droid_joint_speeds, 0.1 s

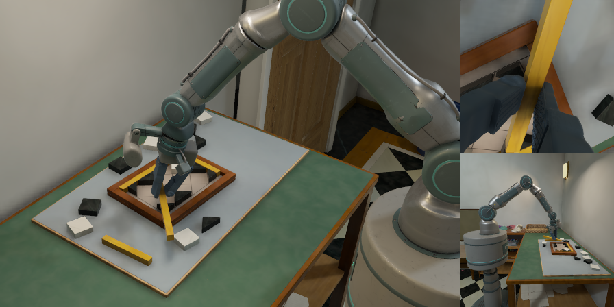R joints -13 46 97 8 24 50, 644 157 86, 20 11 -97, 67 71 22, 14. Torso joints 231. Base. Camera -73 1024 972, 43 -71 -56, -83 -55 6

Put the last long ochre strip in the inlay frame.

[0.23, -0.14, 0.34, -0.56, -0.23, 1.50, 0.90, 0.000, 0.000, 0.000, 0.00]
